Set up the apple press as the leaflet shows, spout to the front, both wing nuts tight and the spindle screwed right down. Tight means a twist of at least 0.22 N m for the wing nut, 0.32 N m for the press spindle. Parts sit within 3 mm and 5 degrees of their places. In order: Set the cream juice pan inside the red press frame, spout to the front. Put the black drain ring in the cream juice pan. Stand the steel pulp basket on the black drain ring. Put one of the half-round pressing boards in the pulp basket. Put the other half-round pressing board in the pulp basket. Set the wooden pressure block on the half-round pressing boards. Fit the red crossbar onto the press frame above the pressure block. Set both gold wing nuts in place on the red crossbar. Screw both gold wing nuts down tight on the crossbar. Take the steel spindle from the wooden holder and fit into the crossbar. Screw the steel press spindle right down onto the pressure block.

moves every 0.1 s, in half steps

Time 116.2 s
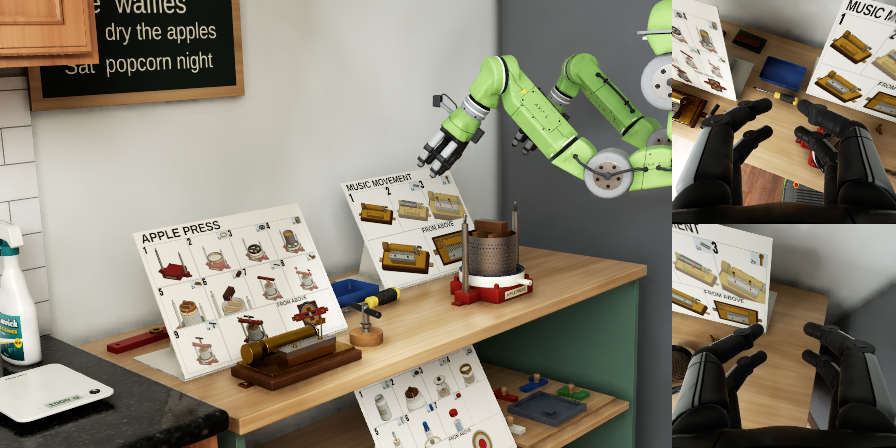C511 R628561867451578538555494584043t518470646i518530646m482530646r482470646e704559802 L552560754445578528547501588027t518522646i518479646m482479646r482521647e641562715

R521486540492520515500
R515490527496512508500
hold
hold
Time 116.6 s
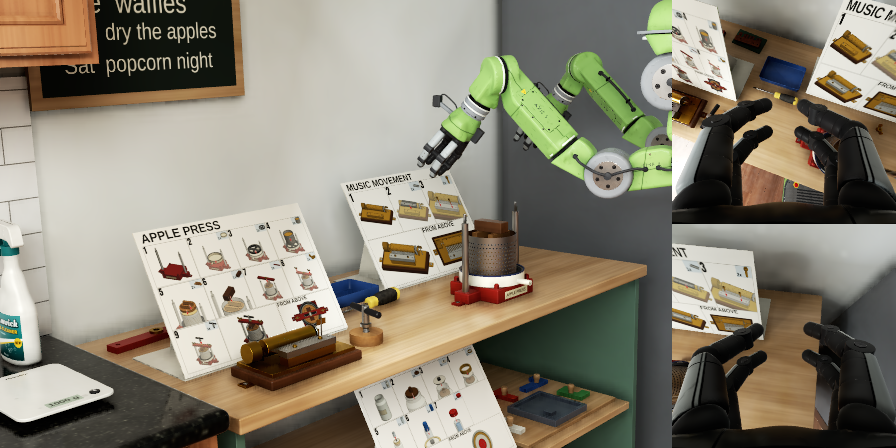C511 R630560872449577539561500580043t518470646i518530646m482530646r482470646e704559804 L552560754445578528547502588027t518522646i518479646m482479646r482521647e641562715

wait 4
R502500499
Re475544524
hold
R503498497
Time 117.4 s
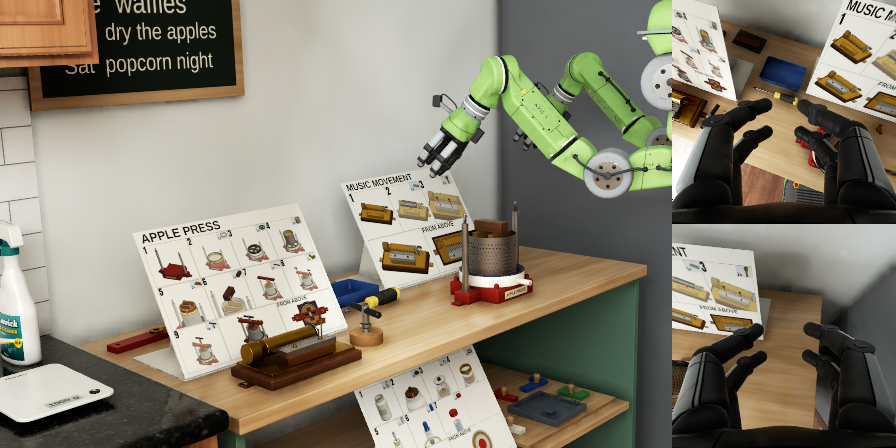C511 R630560872449577539561499580043t518470646i518530646m482530646r482470646e704559804 L552560754445578528547502588027t518522646i518479646m482479646r482521647e641562715

hold
hold
B501504504
B504512511
